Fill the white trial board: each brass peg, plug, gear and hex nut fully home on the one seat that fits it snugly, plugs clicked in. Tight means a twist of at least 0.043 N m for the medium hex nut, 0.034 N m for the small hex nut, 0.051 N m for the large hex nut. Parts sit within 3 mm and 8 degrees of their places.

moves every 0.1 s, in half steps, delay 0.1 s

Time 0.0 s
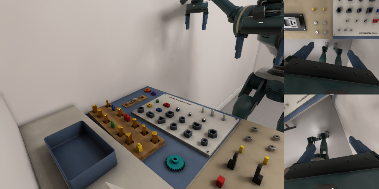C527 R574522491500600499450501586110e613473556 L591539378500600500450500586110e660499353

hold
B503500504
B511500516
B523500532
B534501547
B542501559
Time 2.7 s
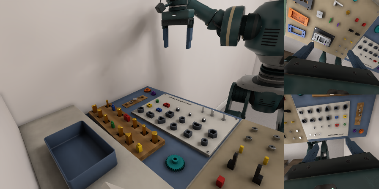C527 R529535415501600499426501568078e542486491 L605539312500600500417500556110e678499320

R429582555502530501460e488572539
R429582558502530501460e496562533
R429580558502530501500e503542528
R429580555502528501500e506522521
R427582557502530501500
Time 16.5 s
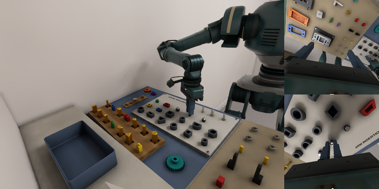C527 R544598396501600499506501600012e530546470 L605539312500600500417500556110e678499320

R500500500498624499500
R500500500500622497500
R498500499500622497500
R500500497501622498500
R498500499500624500500
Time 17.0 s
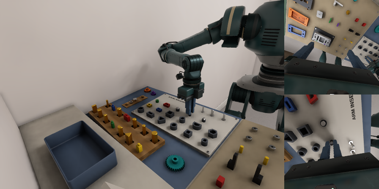C527 R544598396501600499592499538012e531548470 L605539312500600500417500556110e678499320

R498500499500622500500
R498500499500624500500
R498500499498624499500
R498500499498624499500
R498500499501624498500
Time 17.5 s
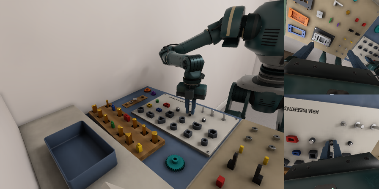C527 R545598396501600499575498433012e533552470 L605539312500600500417500555110e678499320

R497500497501622498500
R497500497500622500500
R498500499500622500500
R498500499498620499500
R497500500500606500500
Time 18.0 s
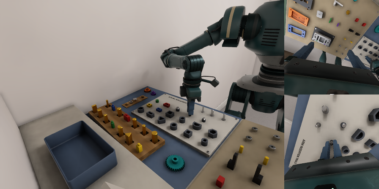C527 R545598396501600499473499404012e535557469 L605539312500600500417500555110e678499320

R497500500500588500500
R497500500500568500500
R497500500500546500511
R497500500500524500500
hold
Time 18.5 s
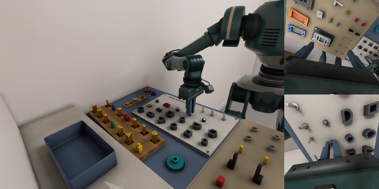C527 R544598396500600499421500439017e537560469 L605539312500600500417500555110e678499320

hold
hold
hold
R501500498500464500500
R501500498500428500500
R500500500500400500500
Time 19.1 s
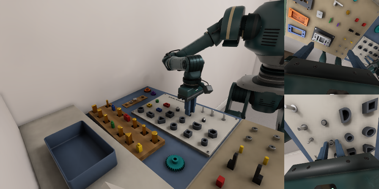C527 R544598395501600499431500427023e536558469 L605539312500600500417500556110e678499320

R502500501500386500500
R500500500499378502500
R500500500499376502500
R500500500499378502500
R500500500500378500500
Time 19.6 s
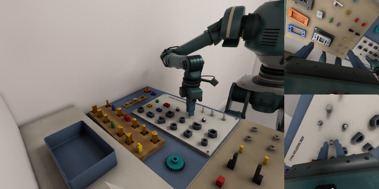C527 R544598396501600499529499404023e533553470 L605539312500600500417500556110e678499320

R500500500500376500500
R498500499499376502500
R500500500499378502500
R502500501499376502500
R500500500499376502500
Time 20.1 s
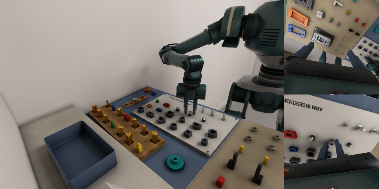C527 R544598395501600499599499484023e532549470 L605539312500600500417500556110e678499320

R500500500499376502500
R500500500500378500500
R500498500500376500500
R500500500500376500500
R500500500499378502500
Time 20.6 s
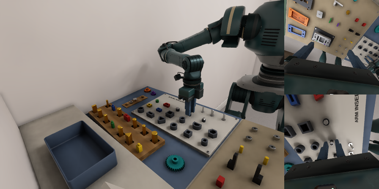C527 R544598395501600499558500582023e530546470 L605539312500600500417500556110e678499320

R500500500499376502500
R500500500499376502500
R500500500499378502500
R499500502502380501500
R500500500502394501500
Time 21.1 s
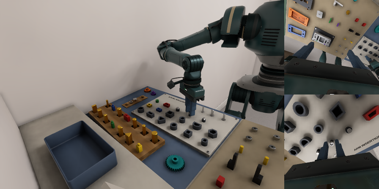C527 R544598396501600499452502588023e530544470 L605539312500600500417500556110e678499320

R500500500500410500500
R500500500500432500500
R500500500500454500483
R500500500500476500500
R500500500
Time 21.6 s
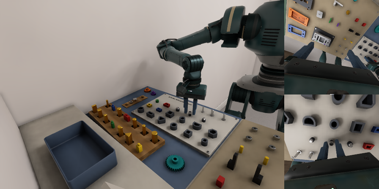C527 R544598396501600499409501541017e529543469 L605539312500600500417500555110e678499320

hold
R500500500500506500500
R500500500500536500500
R500500500500570500500
R500500500500598500500
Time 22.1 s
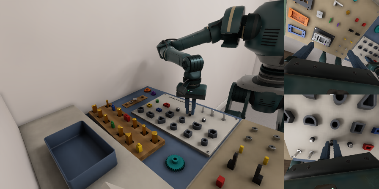C527 R544598396501600499416501555012e529543469 L605539312500600500417500556110e678499320

R500500500500614500500
R500500500501622498500
R500500500500624497500
R500500500498622499500
R500500500500622500500
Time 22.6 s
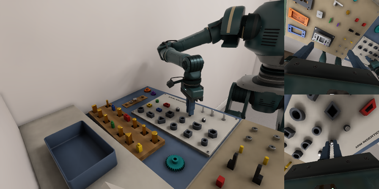C527 R544598396501600499506501600012e530546470 L605539312500600500417500556110e678499320

R500500500500622500500
R501500498500622500500
R501500498501624498500
R500500497500624497500
R500500497498622499500
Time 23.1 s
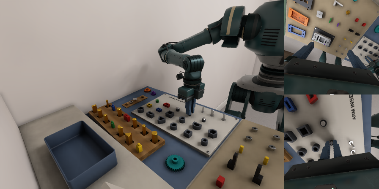C527 R544598396501600500592499538012e531549470 L605539312500600500417500556110e678499320

R498500499500624500500
R498500499500624500500
R498500499500622500500
R498500499500624500500
R498500499498624499500
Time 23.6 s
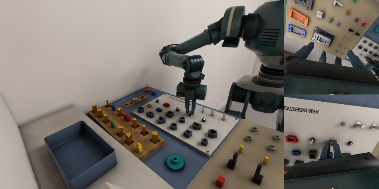C527 R545599396501600500575499434012e533552469 L605539312500600500417500555110e678499320

R498500499498622499500
R498500499501624498500
R498500499501624498500
R498500499500620500500
R498500499500606500500
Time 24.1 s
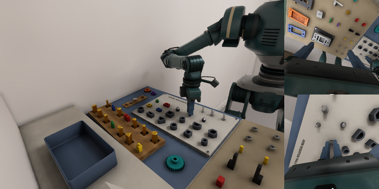C527 R545599396501600499473500404012e535557469 L605539312500600500417500556110e678499320

R498500499500588500500
R498500499500566500500e503504500
R498500499500548500511
R498500499500526500500
hold
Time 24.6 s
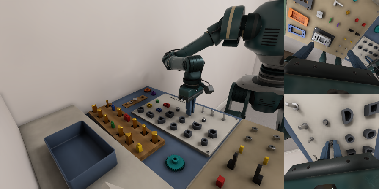C527 R544599395501600499420500440020e536559469 L605539312500600500417500556110e678499320

hold
R502500501
hold
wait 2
R500500500500462500500
R502500501500424500500
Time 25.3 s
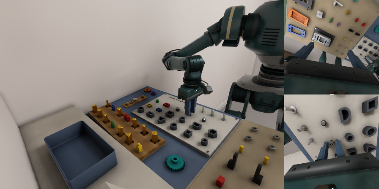C527 R545599396501600499426500433023e536558469 L605539312500600500417500555110e678499320

R502500501500398500500
R500500500499386502500
R498500499499378502500
R500500500499376502500
R500500500500376500500
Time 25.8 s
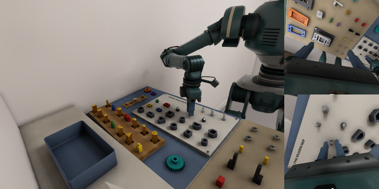C527 R545599396501600499519499402023e534553470 L605539312500600500417500555110e678499320

R500500500500376500500
R500500500499378502500
R499500502499378502500
R500498500499378502500
R500500500500376500500
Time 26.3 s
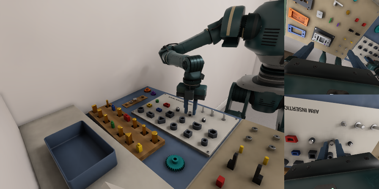C527 R545599396501600499597499474023e532549470 L605539312500600500417500556110e678499320

R500500500500378500500
R500500500499376502500
R500500500499376502500
R500500500500378500500
R500500500500378500500
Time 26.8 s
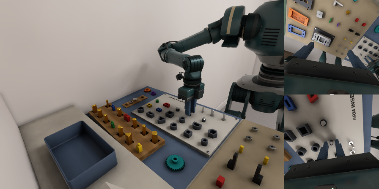C527 R545599396501600499566500576023e531546470 L605539312500600500417500556110e678499320

R500500500499378502500
R500500500499376502500
R500498500499376502500
R500500500502376501500
R500500500500380503500
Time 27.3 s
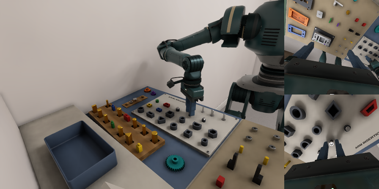C527 R545598396501600499461501592023e530544470 L605539312500600500417500556110e678499320

R500500500500394500500
R500500500500412500500
R500500500500434500500
R500500500500454500483
R500500500500476500500
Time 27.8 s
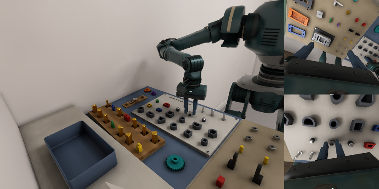C527 R545599396501600499409501542021e529542469 L605539312500600500417500555110e678499320

hold
hold
R500500500500506500500
R500500500500536500500
R500500500500570500500
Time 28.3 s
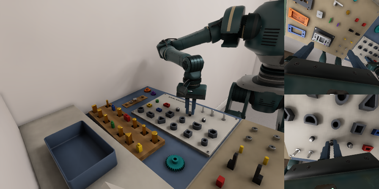C527 R545599396501600499412501548012e529542469 L605539312500600500417500555110e678499320

R500500500500598500500
R500500500500614500500
R500500500500620497500
R500500500500624497500
R500500500500624500500
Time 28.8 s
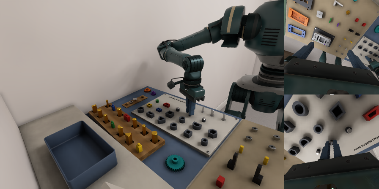C527 R545599396501600499494501600012e530545470 L605539312500600500417500555110e678499320

R500500500500622500500
R500500500501622498500
R500500500501624498500
R500500500500624500500
R500500500500624500500
